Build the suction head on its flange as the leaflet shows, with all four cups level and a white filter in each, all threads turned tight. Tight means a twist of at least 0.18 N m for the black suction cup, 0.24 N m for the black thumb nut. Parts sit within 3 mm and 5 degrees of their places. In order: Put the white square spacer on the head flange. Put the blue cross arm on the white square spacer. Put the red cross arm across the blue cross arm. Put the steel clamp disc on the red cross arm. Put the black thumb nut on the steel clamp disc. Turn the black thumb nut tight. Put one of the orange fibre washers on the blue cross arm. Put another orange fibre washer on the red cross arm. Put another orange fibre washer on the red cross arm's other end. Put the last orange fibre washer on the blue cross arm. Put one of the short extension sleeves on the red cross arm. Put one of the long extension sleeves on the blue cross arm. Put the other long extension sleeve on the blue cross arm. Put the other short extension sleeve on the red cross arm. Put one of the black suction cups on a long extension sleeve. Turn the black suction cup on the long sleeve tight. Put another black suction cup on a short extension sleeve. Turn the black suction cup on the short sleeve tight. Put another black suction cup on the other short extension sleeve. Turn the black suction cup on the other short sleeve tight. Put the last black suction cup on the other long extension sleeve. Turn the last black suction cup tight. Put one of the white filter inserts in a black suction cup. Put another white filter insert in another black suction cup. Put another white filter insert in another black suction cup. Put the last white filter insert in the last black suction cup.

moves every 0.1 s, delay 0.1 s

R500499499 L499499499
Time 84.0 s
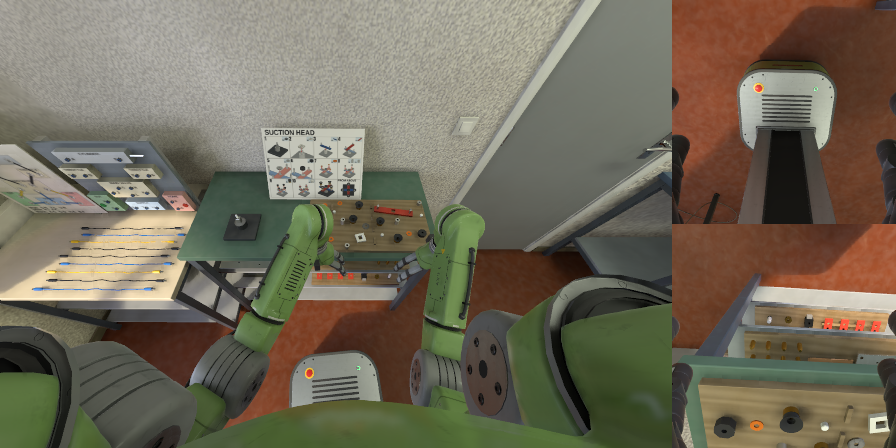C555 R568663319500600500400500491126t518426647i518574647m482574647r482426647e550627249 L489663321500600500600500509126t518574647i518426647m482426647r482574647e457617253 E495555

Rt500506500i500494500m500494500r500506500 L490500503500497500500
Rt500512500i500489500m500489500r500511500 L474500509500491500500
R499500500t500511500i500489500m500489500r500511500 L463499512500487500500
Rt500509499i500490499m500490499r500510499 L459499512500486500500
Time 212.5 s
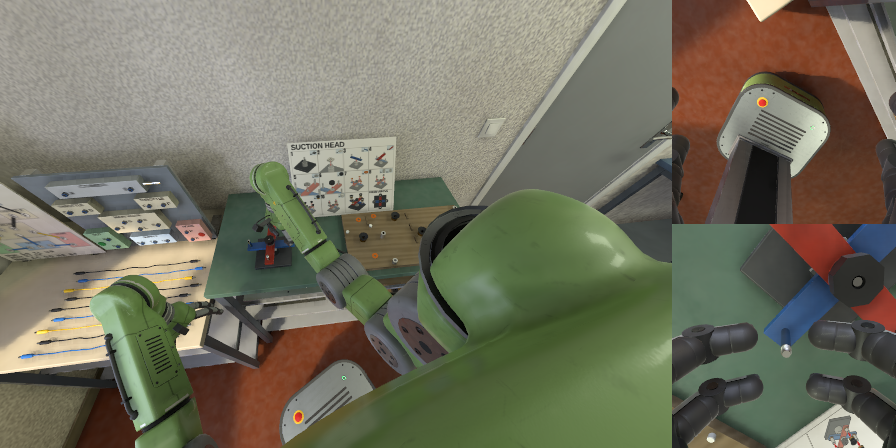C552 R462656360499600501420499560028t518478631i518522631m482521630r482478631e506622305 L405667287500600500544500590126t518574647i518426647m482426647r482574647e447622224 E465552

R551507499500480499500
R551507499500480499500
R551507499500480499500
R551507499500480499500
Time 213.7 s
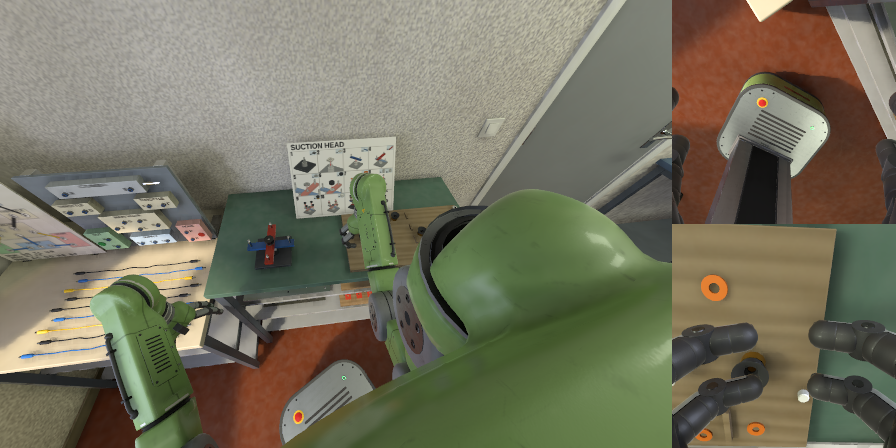C552 R525665360499600500402499478028t518478631i518522631m482522630r482478631e533624287 L405667287500600500544500590126t518574647i518426647m482426647r482574647e447622225 E465552

R531513499501488499500
R518510499501493499500
R507505499500497499500
R502501499
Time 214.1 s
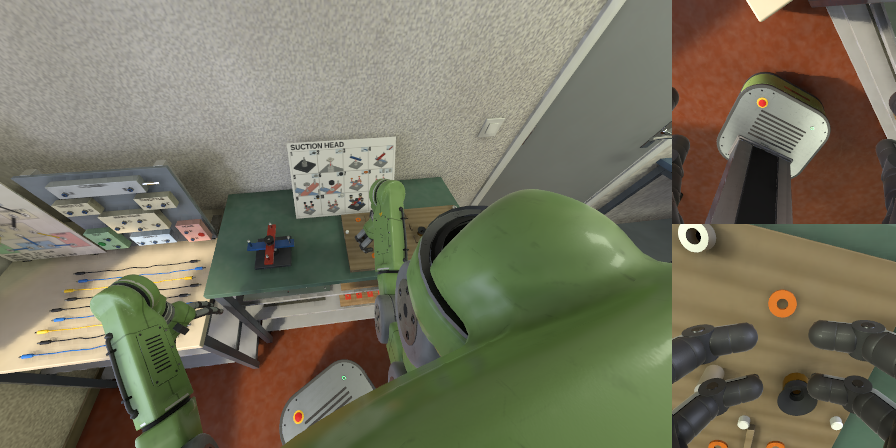C552 R536670360499600500407499463028t518478631i518522631m482522630r482478631e535626285 L405667287500600500544500590126t518574647i518426647m482426647r482574647e447622225 E465552

hold
hold
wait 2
R500499498
hold
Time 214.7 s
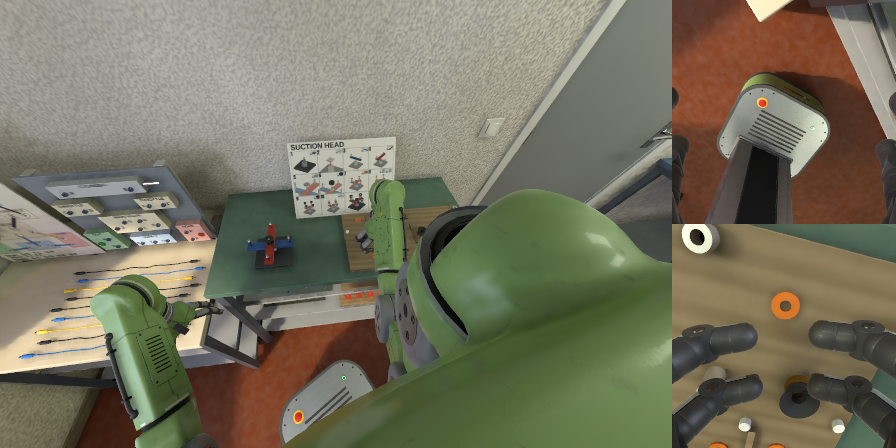C552 R536670360500600500407500463028t518478631i518522631m482522630r482478631e535626285 L405667287500600500544500590126t518574647i518426647m482426647r482574647e447622225 E465552

hold
hold
R499506499
R499513499
R500516499
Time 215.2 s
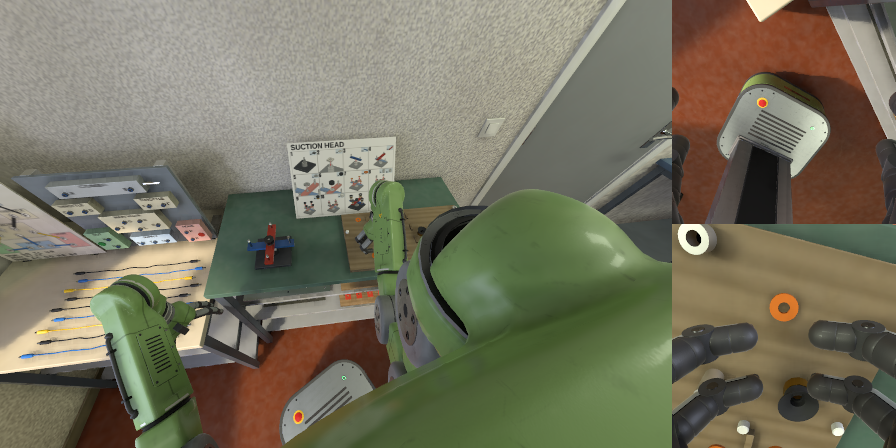C552 R536672360500600500407500463028t518478631i518522631m482522630r482478631e535626285 L405667287500600500544500590126t518574647i518426647m482426647r482574647e447622225 E465552

R500515499
R501515499
R500514499
R500511499
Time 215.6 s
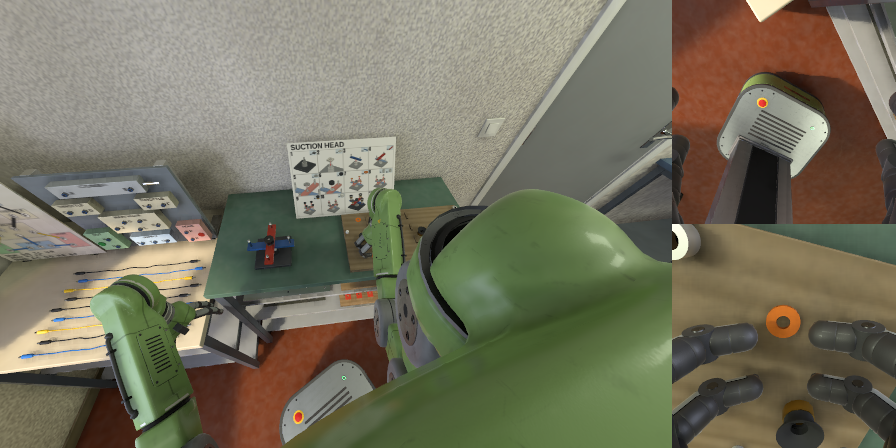C552 R536678360500600500407500463028t518478631i518522631m482522630r482478631e535629284 L405667287500600500544500590126t518574647i518426647m482426647r482574647e447622225 E465552

R500507499
hold
hold
R500500499
Rt500505500i500495500m500495500r500505500
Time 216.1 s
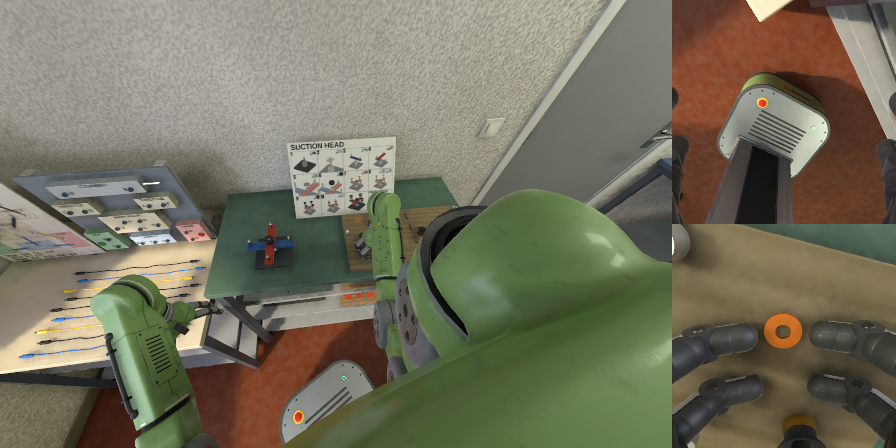C552 R536681360500600500407500463028t518478631i518522631m482522630r482479631e535631284 L405667287500600500544500590126t518574647i518426647m482426647r482574647e447622225 E465552

hold
Ri500495500m500495500r500505500
Rt500503500i500495500m500495500r500505500
Ri500495500m500495500r500505500
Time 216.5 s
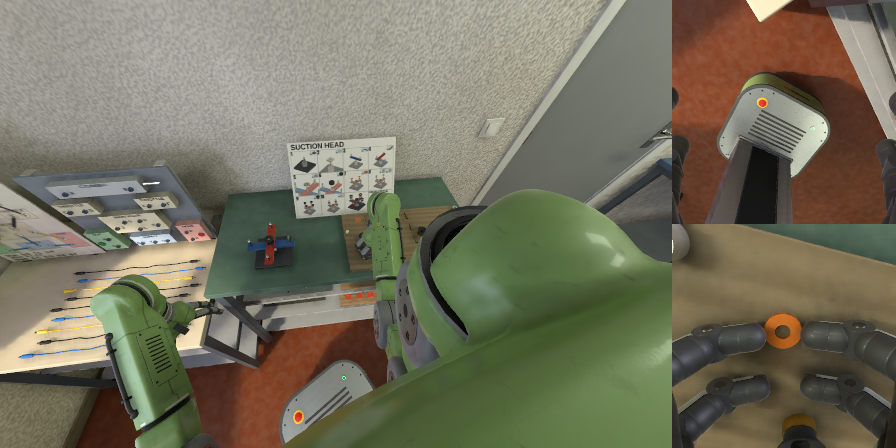C552 R536681360500600500407500463018t518483631i518517630m482517630r482484630e535631284 L405667287500600500544500590126t518574647i518426647m482426647r482574647e447622225 E465552

Rt501500500i500498500m500495500r500505500
Rt500498500i500501500m500495500r500505500
Rt500498500m500495500r500505500
Ri500501500m500495500r500505500
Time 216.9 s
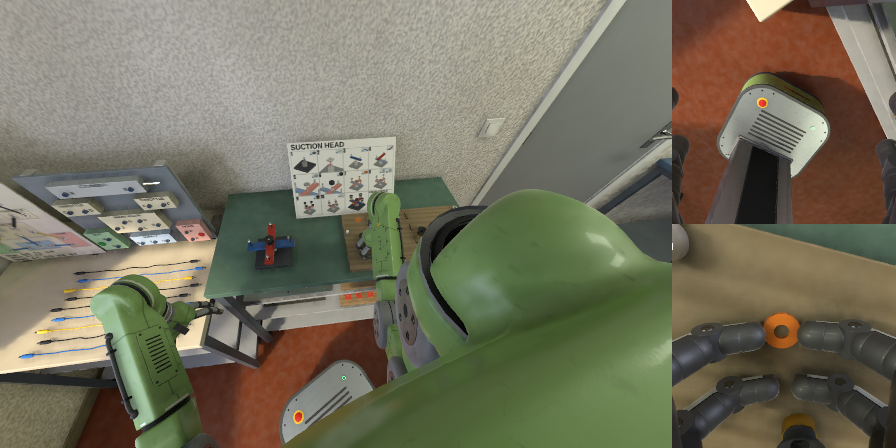C552 R536681360500600500407500463017t518482631i518516631m482511630r482490630e536631284 L405667287500600500544500590126t518574647i518426647m482426647r482574647e447622225 E465552

Rm500495500r500505500
Rm500495500r500504500
Rt500504499i500496498m500498498r500502498
Rt500505499i500495499m500497498r500503498
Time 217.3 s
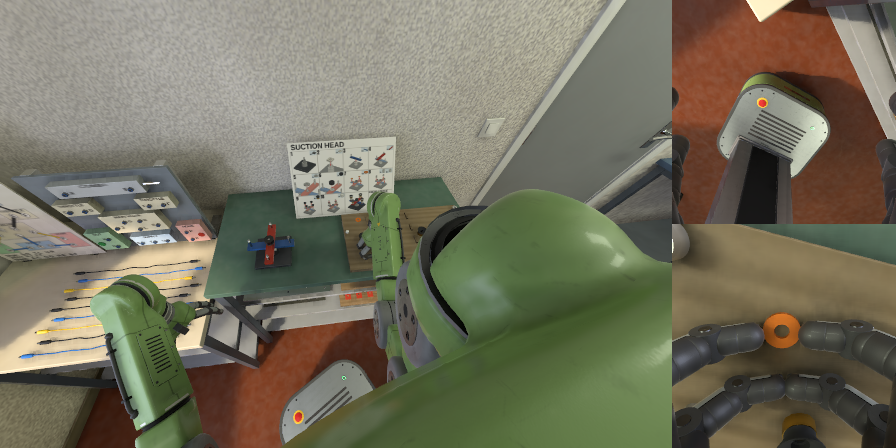C552 R536681360500600500407500463018t518482631i518516631m482507631r482493631e535631284 L405667287500600500544500590126t518574647i518426647m482426647r482574647e447622225 E465552

Rt500505499i500495499
hold
Ri500495498
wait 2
R500497499
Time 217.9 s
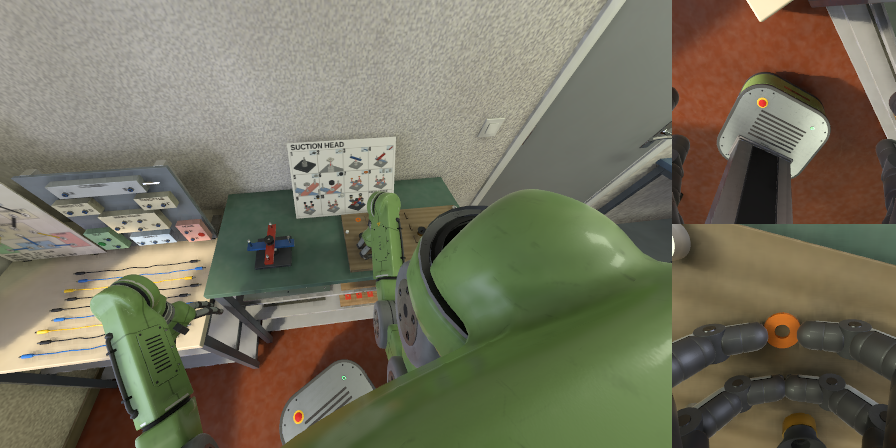C552 R536681360500600500407500463016t518484631i518515631m482507630r482494630e535631284 L405667287500600500544500590126t518574647i518426647m482426647r482574647e447622225 E465552

R500494499
R499487499
R495482499
R482477500500498500500
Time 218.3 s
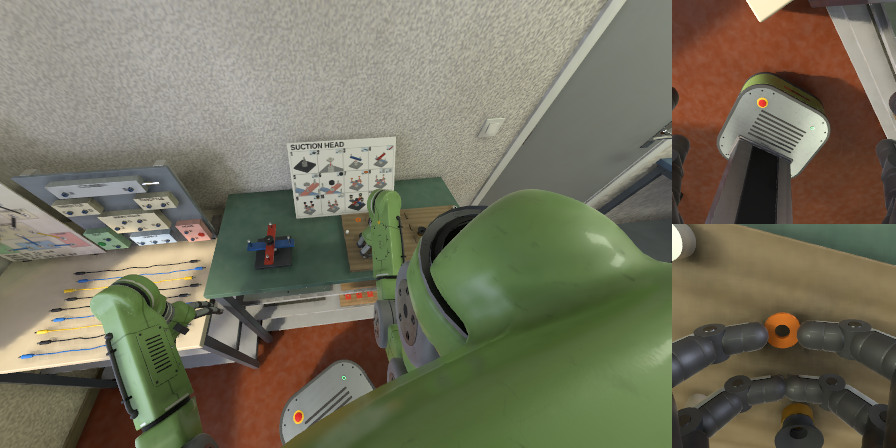C552 R535677359500600500407500463015t518484631i518515631m482507630r482494630e535630284 L405667287500600500544500590126t518574647i518426647m482426647r482574647e447622225 E465552

R469476499500497500500
R457477499500496500500t500504498i500495498m500496498r500504498
R451481500500496500500
R448483500500496501500
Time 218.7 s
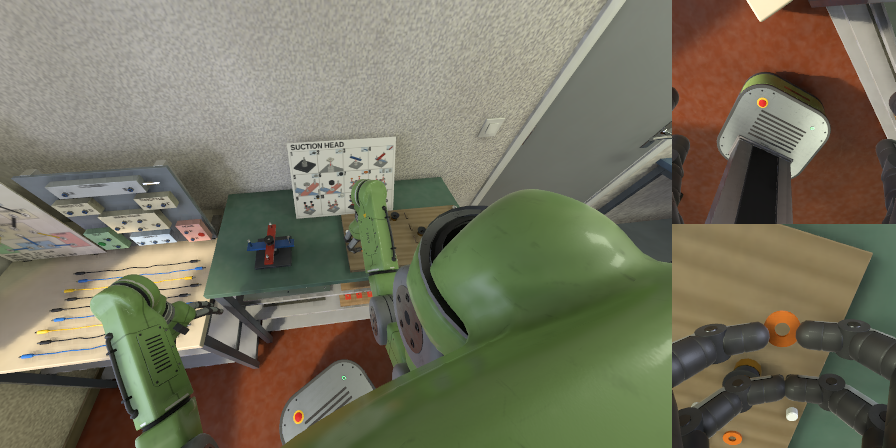C552 R521668360501600500409501459014t518485631i518515631m482506630r482494630e533626286 L405667287500600500544500590126t518574647i518426647m482426647r482574647e447622225 E465552

R447486500500495501500
R447487500500495501500
R447488500500495501500e482488515 Le500501500
R447489500500496501500e481486515 Le500502500
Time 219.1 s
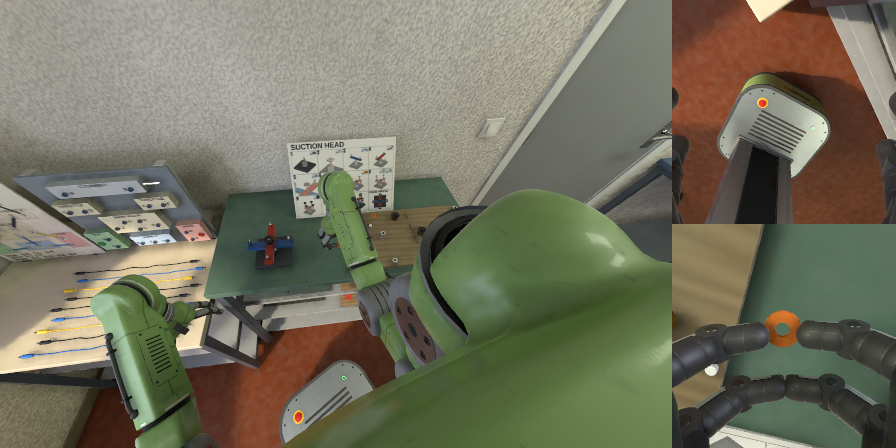C552 R499663360501600500412501453014t518485631i518515631m482506630r482494630e528623291 L405667287500600500544500590126t518574647i518426647m482426647r482574647e447622225 E465552

R447490500500496501500
R447491500500495501500
R447491500500495501500
R447492500500495501500
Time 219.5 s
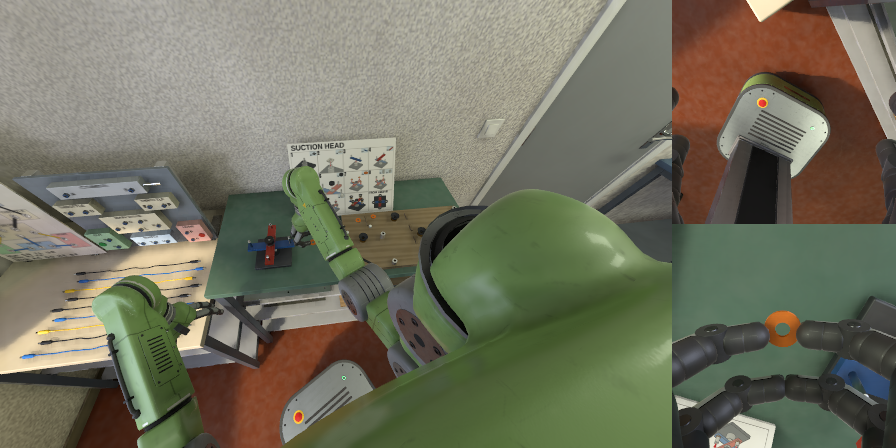C552 R477660360501600500415500448014t518485631i518515631m482506630r482494630e519619297 L405668287500600500544500590126t518574647i518426647m482426647r482574647e447623225 E465552

R447493500501495501500
R446493500501495501500
R446494500500496501500
R446495500500496501500
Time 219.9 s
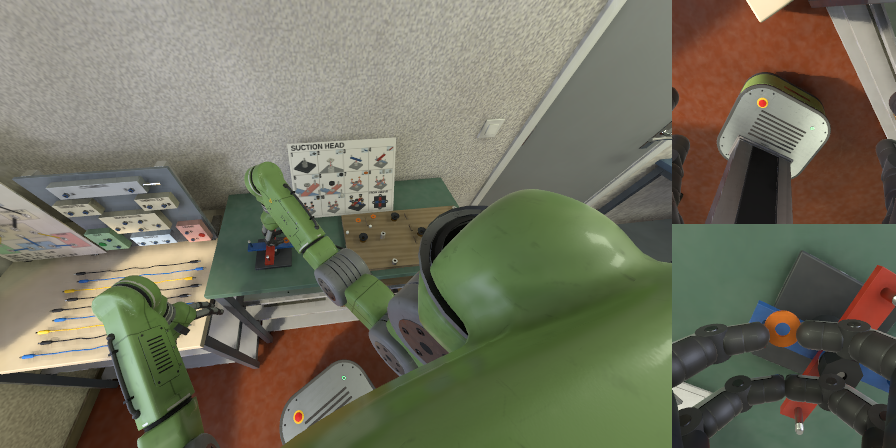C552 R455657360501600500419501442014t518485631i518515631m482506630r482494630e506615304 L405668287500600500544500590126t518574647i518426647m482426647r482574647e447623224 E465552

R447496501501495502500
R448498501501495502500
R452501500501496502500
R464505500501497501500
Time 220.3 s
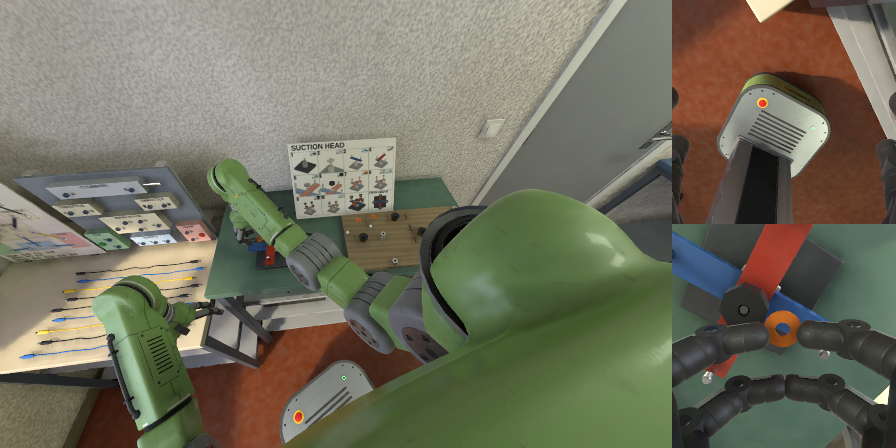C552 R433656360501600500423501437014t518485631i518515631m482506630r482494630e491609310 L405668287500600500544500590126t518574647i518426647m482426647r482574647e447623224 E465552

R477508500
R490506501
hold
hold
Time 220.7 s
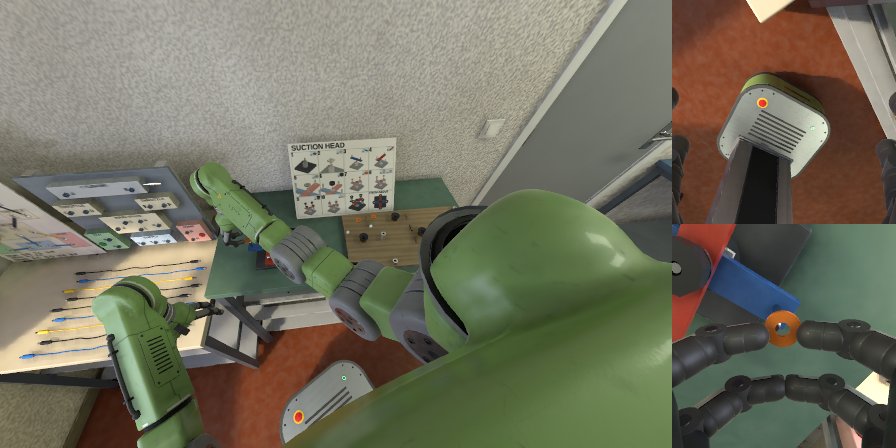C552 R424659360501600500424501435014t518485631i518515631m482506630r482494630e483605312 L406668287500600500544500590126t518574647i518426647m482426647r482574647e448623224 E465552

R503500500500499501500
hold
R501500499500500501500
hold
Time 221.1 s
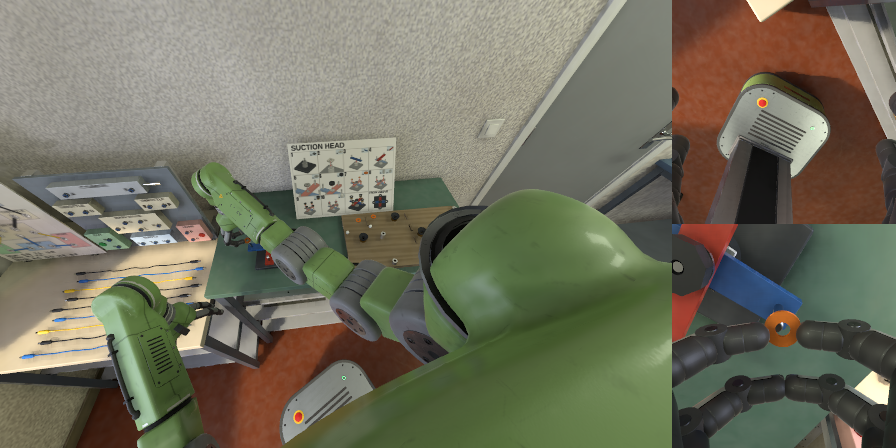C552 R424659361500600500424500435014t518485631i518515631m482506630r482494630e483606312 L405668287500600500544500590126t518574647i518426647m482426647r482574647e447623224 E465552

hold
hold
hold
R502499500
hold
R502499500
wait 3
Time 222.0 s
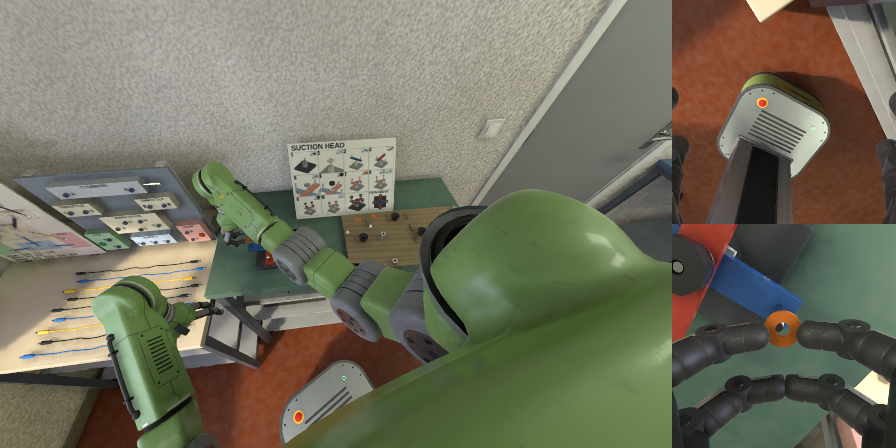C552 R424659361499600500424500435014t518485631i518515631m482506630r482494630e484606312 L405668287500600500544500590126t518574647i518426647m482426647r482574647e448623224 E465552

R501501501
R501502503
R501502503
hold
R501499500500500500500
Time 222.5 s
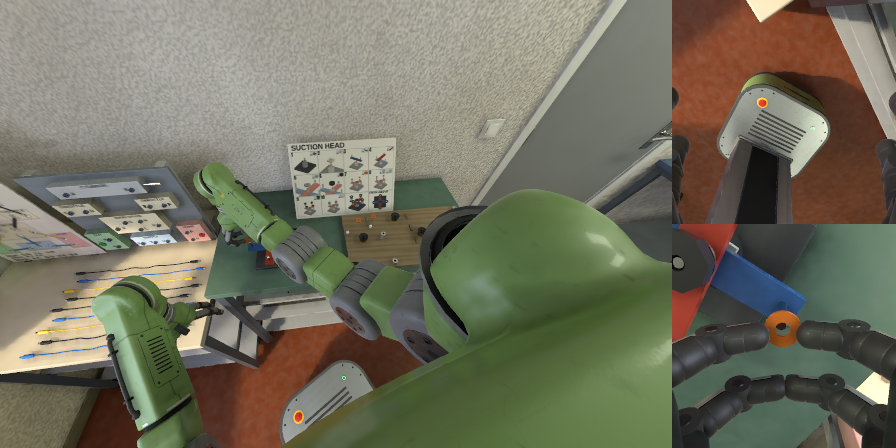C552 R424660362500600500424500435014t518485631i518515631m482506630r482494630e484606313 L405668287500600500544500590126t518574647i518426647m482426647r482574647e448623224 E465552

hold
hold
hold
R501500499
R501504500
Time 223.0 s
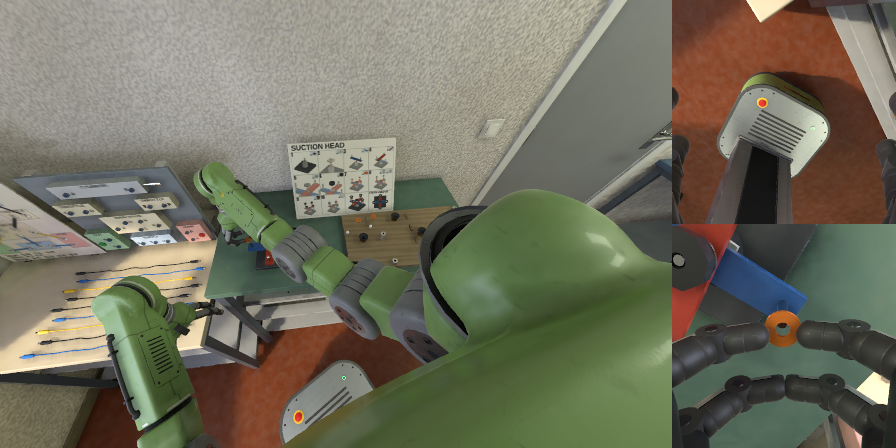C552 R424660362500600500424500435014t518485631i518515631m482506630r482494630e484606313 L405668287500600500544500590126t518574647i518426647m482426647r482574647e448623224 E465552

R501508500
R502510499
R502511499
R501511499
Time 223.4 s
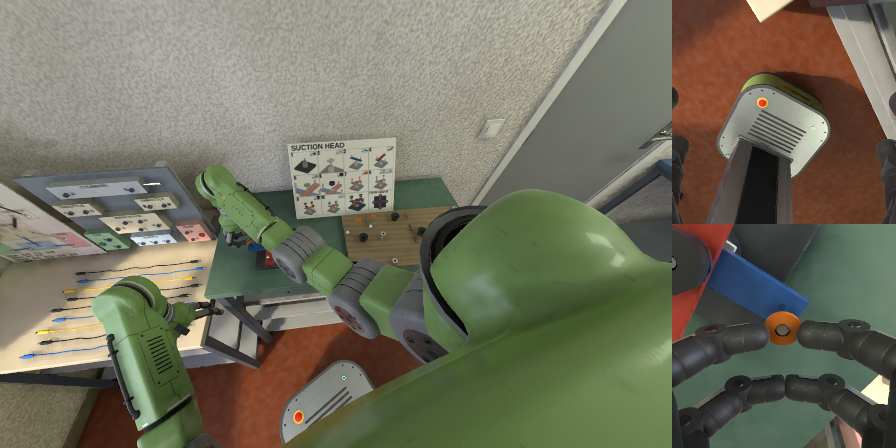C552 R424663362500600500424500435014t518485631i518515631m482506630r482494630e484607313 L405668287500600500544500590126t518574647i518426647m482426647r482574647e448623224 E465552

R501512499
R501511500
R501511500
R501507499
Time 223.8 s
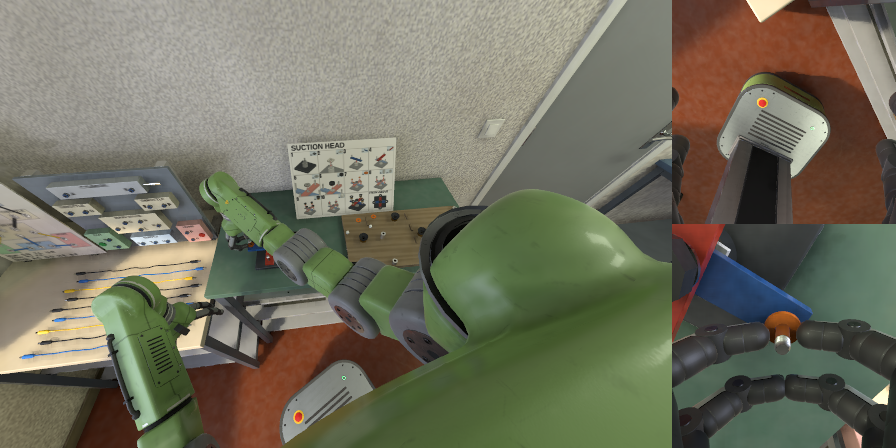C552 R424668362500600500424500435014t518485631i518515631m482506630r482494630e484609313 L405668287500600500544500590126t518574647i518426647m482426647r482574647e448623224 E465552

R501504499
hold
R501500500
hold
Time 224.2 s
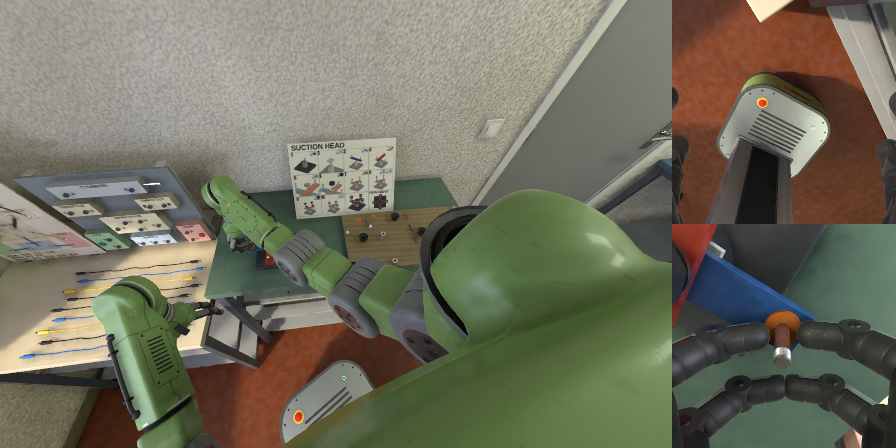C552 R424670362500600500424500435014t518485631i518515631m482506630r482494630e484609313 L405668287500600500544500590126t518574647i518426647m482426647r482574647e447623224 E465552

hold
Rt500502499i500495498m500497499r500503499
Rt500501500i500498500m500499500r500501500
Rt500499500i500501500m500501500r500499500
Rt500498500i500502500
Rt500497500i500503500m500502500r500498500
Rt500497500i500503500m500503500r500497500
Rt500494500i500506500m500511500r500489500
Rt500494500r500489500
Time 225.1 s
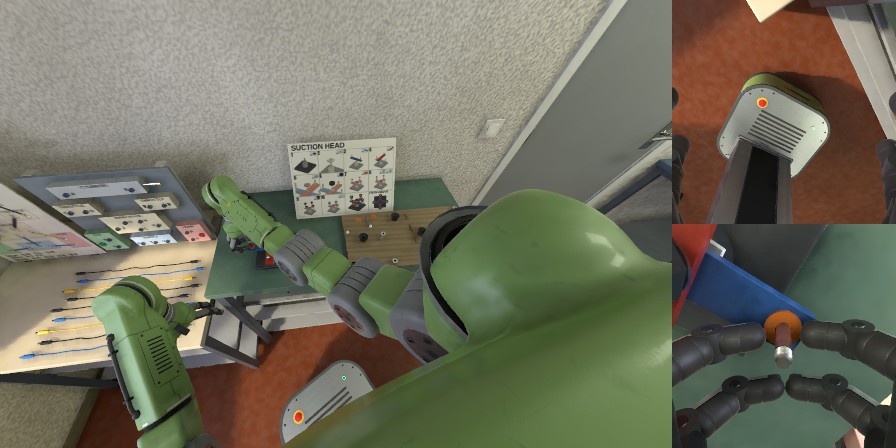C552 R424670362500600500424500435019t518482631i518517631m482509631r482492631e484609313 L405668287500600500544500590126t518574647i518426647m482426647r482574647e448623224 E465552

Rm500508500
Rt500499500
Rt500501500
Rt500502500
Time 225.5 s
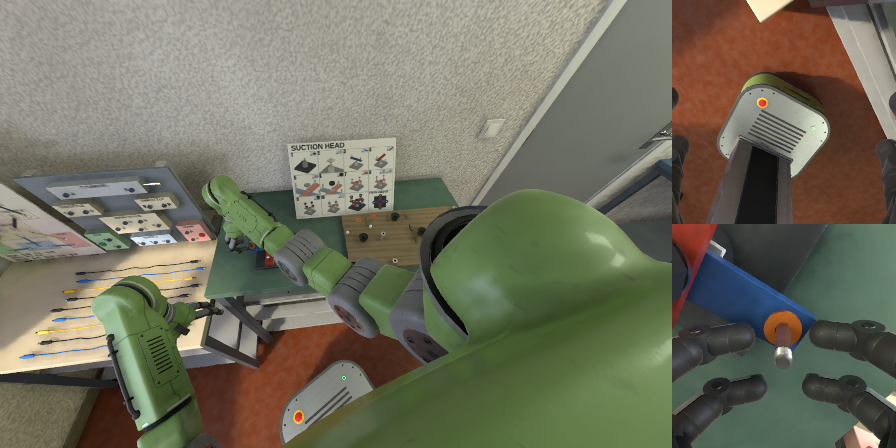C552 R424670362500600500424500435029t518477631i518522631m482519631r482481631e484609313 L405668287500600500544500590126t518574647i518426647m482426647r482574647e448623224 E465552

Rt500503500
Rt500503500
hold
R501498499
R501489499
R501479499i500499500
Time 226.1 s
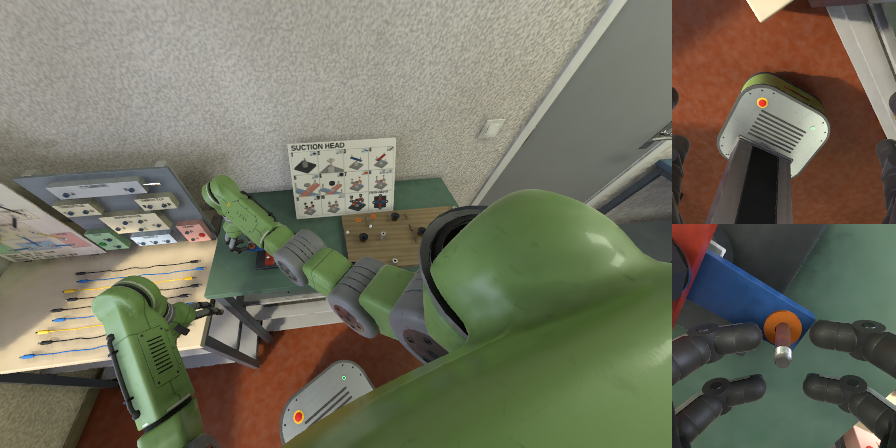C552 R424670362500600500424500435026t518481631i518522631m482519631r482481631e484609313 L405668287500600500544500590126t518574647i518426647m482426647r482574647e448623224 E465552

R502469499i500498500
R506464499500501499500t500498500i500499500m500502500r500498500
R516466500500504499500
R529472501500507500500
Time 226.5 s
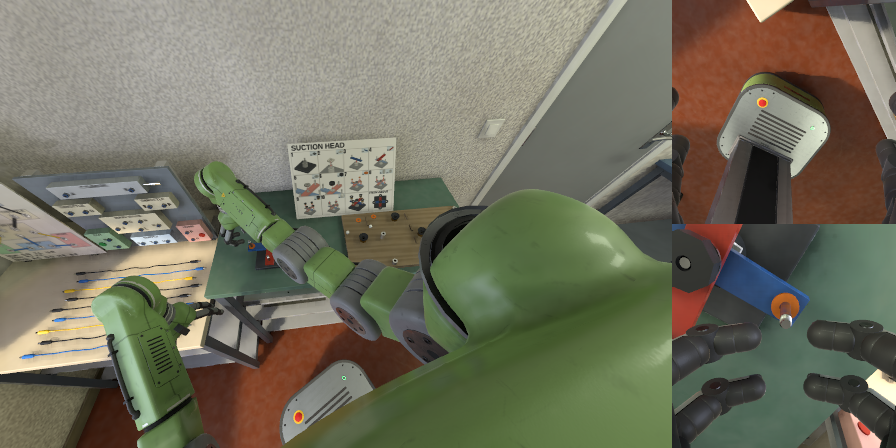C552 R425657362500600501423500436025t518480631i518521631m482520631r482480631e484606313 L405668287500600500544500590126t518574647i518426647m482426647r482574647e448623224 E465552

R543482502499511500500
R552489502499513499500
R557495503499515499500
R558498503499515499500
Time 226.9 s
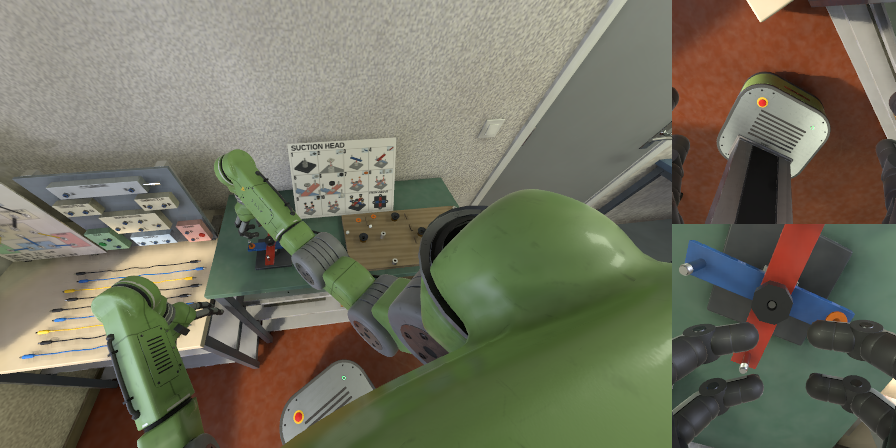C552 R443650363499600501414500448026t518479631i518521631m482521631r482479631e494609310 L405668287500600500544500590126t518574647i518426647m482426647r482574647e447623224 E465552

R558501503499515499500
R557503503499515499500
R556505503499515498500
R556506503499514498500
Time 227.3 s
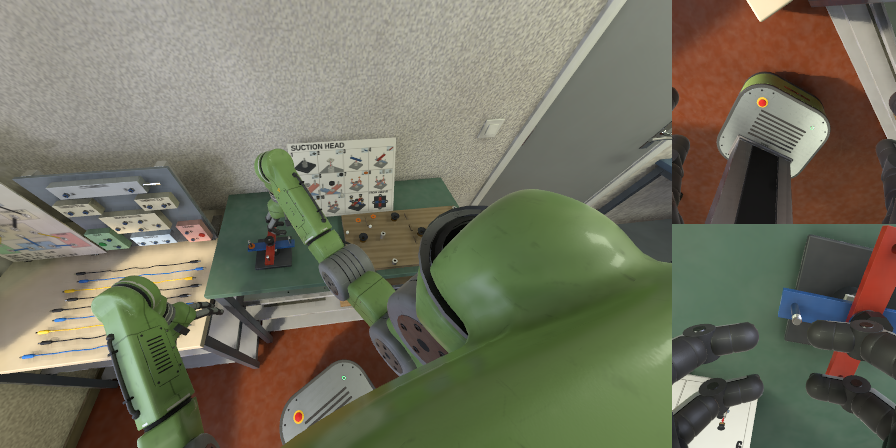C552 R466651365499600500405499468026t518479631i518521631m482521631r482479631e508614306 L405668287500600500544500590126t518574647i518426647m482426647r482574647e447623224 E465552

R557506503500515499500
R557506502500515499500
R558506502499515499500
R557506503499515499500
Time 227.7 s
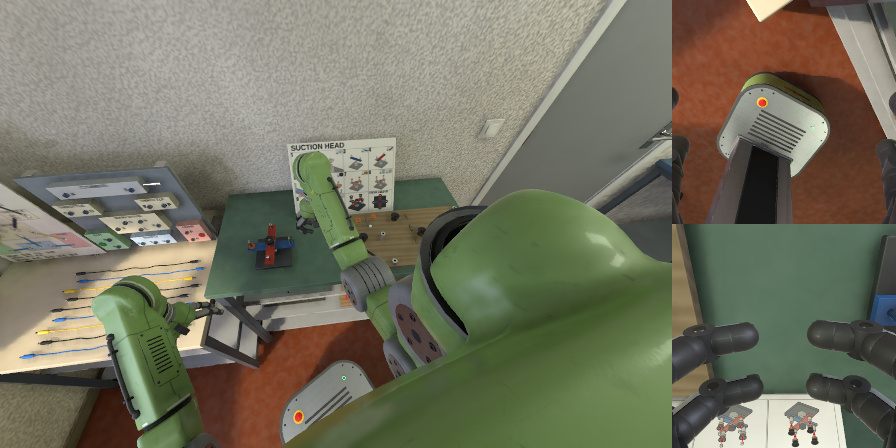C552 R489653366499600501401499488026t518479631i518521631m482521631r482479631e519617301 L405668287500600500544500590126t518574647i518426647m482426647r482574647e447623224 E465552

R557506503500515499500
R557506503500515499500
R556506502500514499500
R556506502500514499500
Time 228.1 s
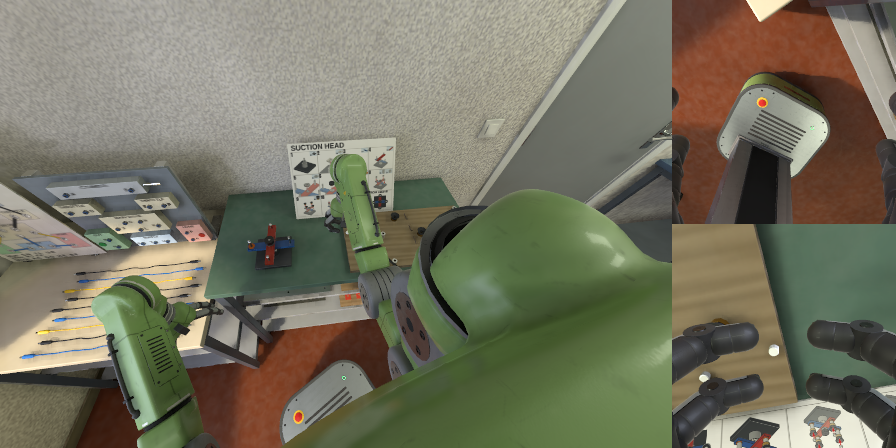C552 R512655368499600500400499510026t518479631i518521631m482521631r482479631e528620297 L405668287500600500544500590126t518574647i518426647m482426647r482574647e447623225 E465552

R556506502499515499500
R556506502499515499500
R556506502500514499500
R556505502500514499500
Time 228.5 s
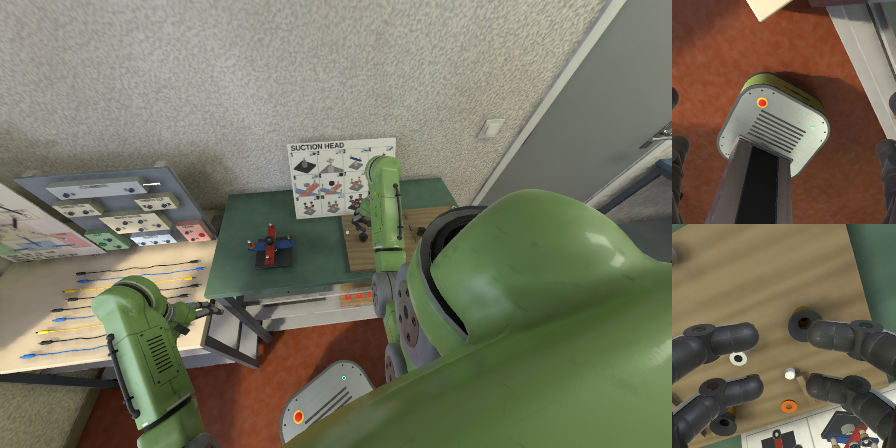C552 R535658369499600500405499530026t518479631i518521631m482521631r482479631e535621297 L405668287500600500544500590126t518574647i518426647m482426647r482574647e447623225 E465552

R555505502500515499500
R555505503500515499500
R555505503501515499500
R555505502501514499500
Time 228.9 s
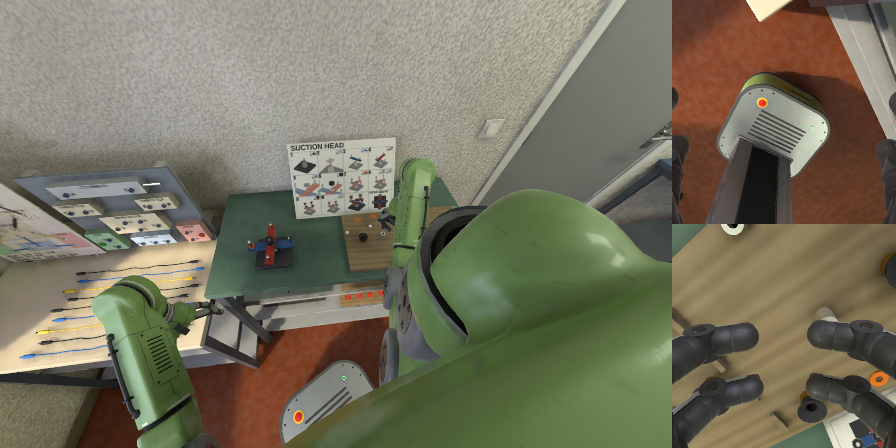C552 R558661371499600500413499549026t518479631i518521631m482521631r482479631e541623299 L405668287500600500544500590126t518574647i518426647m482426647r482574647e447623225 E465552

R556505502500514499500
R555505502500514499500
R555505502500515499500
R555505502501515499500
